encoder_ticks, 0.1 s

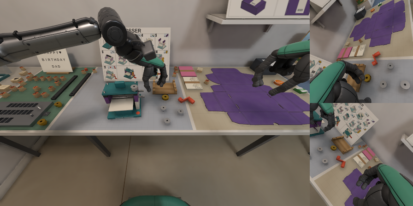R joints 110 94 -64 129 -82 80 -160, 424 -303 221, 0 0 -100, 95 30 0, 24, tips 15 27 125, 23 66 126, 6 67 126, -10 41 66, -21 39 59. L joints 114 39 -87 107 87 -62 22, 522 0 149, 0 0 -100, -64 76 0, 40, tips 15 -19 124, 23 -75 125, 6 -74 125, -10 -40 66, -21 -39 60. Torso joints 152. Base. Head 0 32. Camera 197 0 390, 69 0 -72, 0 -100 0
3305,3122,1315,3520,1112,2955,232,24,15,27,125,23,66,126,6,67,126,-10,41,66,-21,39,59,3346,2495,1060,3268,3043,1347,2293,40,15,-19,124,23,-75,125,6,-74,125,-10,-40,66,-21,-39,60,152,0,0,2048,2047,2408

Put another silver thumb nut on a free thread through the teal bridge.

3302,3136,1315,3519,1108,2954,233,24,15,27,125,23,66,126,6,67,126,-10,41,66,-21,39,59,3367,2474,1019,3295,2958,1341,2468,40,15,-19,124,23,-74,125,6,-74,125,-10,-40,66,-21,-39,60,152,0,0,2048,2048,2408
